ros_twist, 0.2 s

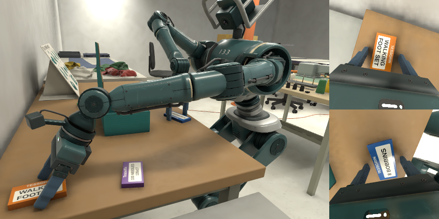R 294 31 14, -1 1 -100, -91 -42 0, 86. L 734 391 16, 55 8 -83, 14 -99 -1, 85. Base. Camera 619 817 319, -31 -90 -31, -95 31 4

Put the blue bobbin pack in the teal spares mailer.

right_twist: {linear: {x: 0.000, y: 0.000, z: -0.002}, angular: {x: 0.00, y: 0.00, z: 0.00}}
right_gripper: {position: 0.046}
left_twist: {linear: {x: 0.003, y: 0.004, z: 0.000}, angular: {x: -0.01, y: 0.00, z: 0.04}}
left_gripper: {position: 0.045}
cmd_vel: {linear: {x: 0.000, y: 0.000}, angular: {z: 0.00}}
